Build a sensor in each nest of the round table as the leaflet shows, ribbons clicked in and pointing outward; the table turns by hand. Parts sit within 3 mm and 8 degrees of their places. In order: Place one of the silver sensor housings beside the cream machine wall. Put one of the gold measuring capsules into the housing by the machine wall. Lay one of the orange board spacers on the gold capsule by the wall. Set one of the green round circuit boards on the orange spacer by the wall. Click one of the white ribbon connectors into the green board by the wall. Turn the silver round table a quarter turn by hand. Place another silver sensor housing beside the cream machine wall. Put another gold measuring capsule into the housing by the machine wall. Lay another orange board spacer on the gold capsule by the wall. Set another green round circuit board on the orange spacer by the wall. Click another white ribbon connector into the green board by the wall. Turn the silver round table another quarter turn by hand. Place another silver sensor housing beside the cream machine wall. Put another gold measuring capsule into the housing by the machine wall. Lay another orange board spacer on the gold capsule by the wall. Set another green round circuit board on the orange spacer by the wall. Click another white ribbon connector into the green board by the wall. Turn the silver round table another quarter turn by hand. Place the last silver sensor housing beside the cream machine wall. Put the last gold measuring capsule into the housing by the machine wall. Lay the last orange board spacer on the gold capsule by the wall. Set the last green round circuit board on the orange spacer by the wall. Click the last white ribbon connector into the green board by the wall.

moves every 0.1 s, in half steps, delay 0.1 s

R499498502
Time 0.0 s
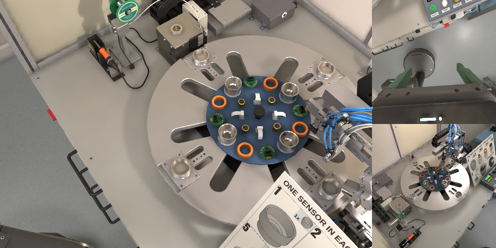C559 R460665250500600500536500407110e380572283

R506496515501500496500
R513492537502498488500
R524484562503496481500
R534478581505494475500
R541476591507494472500
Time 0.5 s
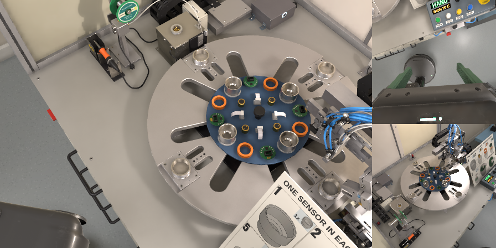C559 R465662262513599503539497408110e375570286

R543474595506494471500
R543472598507494470500
R543472598507494470500
R543472595507494470500
R541474591506494471500
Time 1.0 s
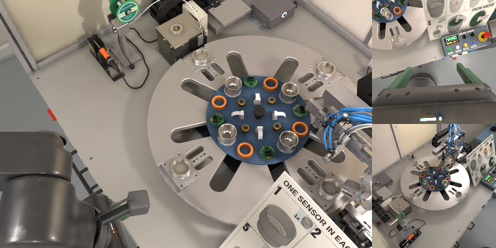C559 R478655289539592509542491410110e368569289

R533478577505496475500
R524482559505498481500
R515488536505498488500
hold
hold
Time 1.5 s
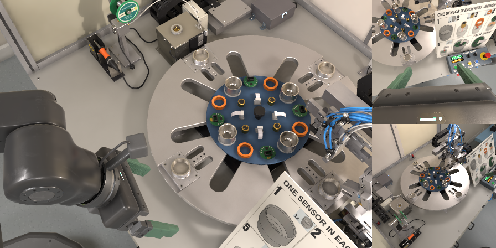C559 R483651302551585513543488410110e366569291

hold
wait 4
B502500500
B511503500
B524507500
B535510500
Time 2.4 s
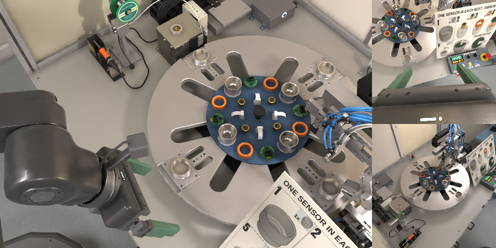C559 R485651303552584514543489410110e371569294

B536510500
B526507500
B511503500
hold
hold
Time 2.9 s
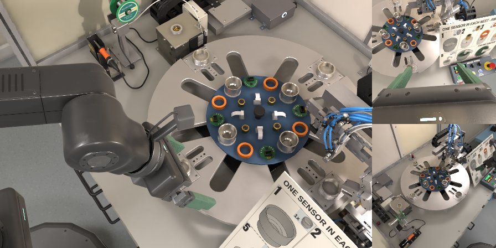C559 R497651313551585513543488410110e379569301

R500500500
hold
hold
hold
R497500503500500500480
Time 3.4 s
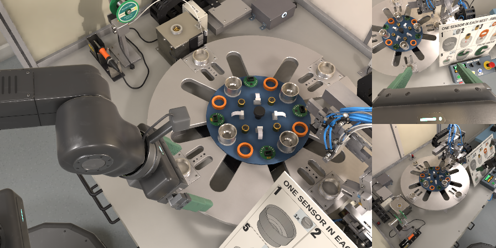C559 R497651312551585514543488410110e380569301

R500512518498498506500
R503526537494496513500
R507538558493494520500
R505548572492494525500
R507552579491492526500
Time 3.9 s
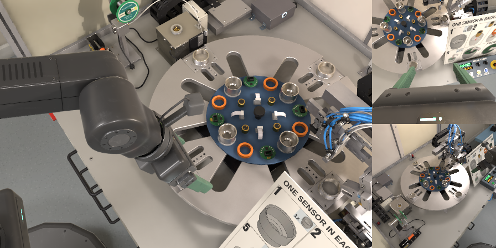C559 R498659324538592510548490413090e390571306

R505554582491492526500
R505554582491492529500
R506552580491492529500
R506550578491492526500
R504546571492492525500
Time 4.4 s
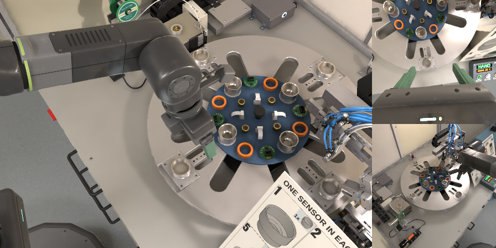C559 R500673344514599504555495417090e407578317

R502536557493494520500
R502526541496496515500
R501512521499498507500
hold
hold
